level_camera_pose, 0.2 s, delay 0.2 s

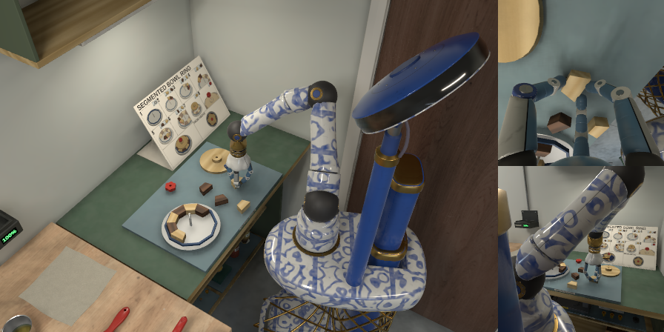R -46 1340 1269, 0 100 0, 76 0 -65, 27, tips 0 -34 147, 14 8 146, -13 8 146. Base. Camera 1380, 0 70 71, 100 1 0
R489835567500600500576500435027t500500500i500500500m500500500 B500500500

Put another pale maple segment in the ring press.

R487827564500600500547500411012t500505499i498497499m501497499
